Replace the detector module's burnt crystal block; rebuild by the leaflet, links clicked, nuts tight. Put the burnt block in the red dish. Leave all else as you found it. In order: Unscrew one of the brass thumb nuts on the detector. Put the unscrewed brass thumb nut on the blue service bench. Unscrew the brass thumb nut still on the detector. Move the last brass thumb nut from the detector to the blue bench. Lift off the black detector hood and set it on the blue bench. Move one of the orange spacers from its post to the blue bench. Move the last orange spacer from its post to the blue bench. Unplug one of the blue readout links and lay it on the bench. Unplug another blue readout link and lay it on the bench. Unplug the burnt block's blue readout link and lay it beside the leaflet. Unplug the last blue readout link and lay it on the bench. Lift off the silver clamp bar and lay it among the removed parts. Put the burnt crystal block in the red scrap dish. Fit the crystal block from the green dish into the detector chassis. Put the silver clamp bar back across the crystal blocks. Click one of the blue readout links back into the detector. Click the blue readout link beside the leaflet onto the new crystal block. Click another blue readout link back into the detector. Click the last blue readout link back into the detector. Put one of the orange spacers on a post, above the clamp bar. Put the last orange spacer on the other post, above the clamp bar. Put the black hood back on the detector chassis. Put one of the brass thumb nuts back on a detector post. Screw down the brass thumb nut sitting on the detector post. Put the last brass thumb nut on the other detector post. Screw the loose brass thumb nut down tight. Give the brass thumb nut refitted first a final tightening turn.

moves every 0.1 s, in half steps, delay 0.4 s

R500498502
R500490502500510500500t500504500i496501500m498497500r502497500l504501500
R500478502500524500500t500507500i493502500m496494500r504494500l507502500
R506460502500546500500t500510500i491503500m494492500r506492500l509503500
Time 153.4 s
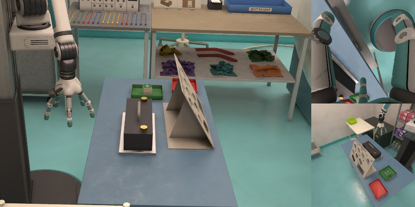C527 R427699626500600500482500598158t500410647i585472647m553573647r447573647l415472647e400551674

R514444502500570500500t500510500i491503500m494492500r506492500l509503500
R522442500500586500500t500509500i490503500m494492500r506492500l510503500
R532448498500590500500t500506500i490504500m494491500r506491500l510504500
R540456497500590500500t500505500i490504500m494491500r506491500l510504500
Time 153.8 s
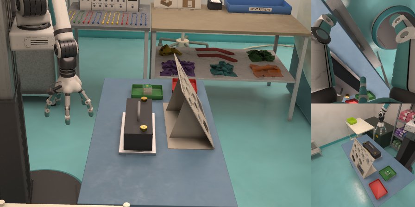C527 R427696626500600500495500600153t500416647i580474647m550568647r450568647l420474647e400549675

R544466497500592500500t500505500i490504500m494491500r506491500l510504500
R546474497500592500500t500506500i490503500m493491500r507491500l510503500
R548480497500590500500t500507500i489503500m493491500r507491500l511503500
R548486497500590500500t500508500i489503500m493491500r507491500l511503500
